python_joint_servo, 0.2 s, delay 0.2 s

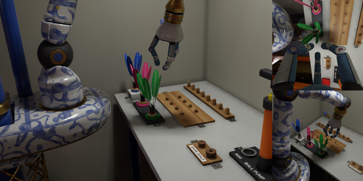R joints -1 14 -27 110 16 71 9, 403 -93 230, -12 23 -97, 73 -63 -24, 24, tips 0 -20 146, 17 10 147, -17 10 147. Torso joints 533. Base. Camera -19 -911 475, 34 88 -35, 92 -38 -6
arm.servo_j([-0.026, 0.243, -0.472, 1.912, 0.281, 1.240, 0.155])
arm.gripper.move(0.024)
arm.move_thumb(0.000, -0.020, 0.146)
arm.move_index(0.017, 0.010, 0.147)
arm.move_middle(-0.017, 0.010, 0.147)
torso.move(0.533)
base.move(0.000, 0.000, 0.000)

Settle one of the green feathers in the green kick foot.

arm.servo_j([-0.019, 0.255, -0.469, 1.944, 0.299, 1.199, 0.146])
arm.move_thumb(0.000, -0.020, 0.147)
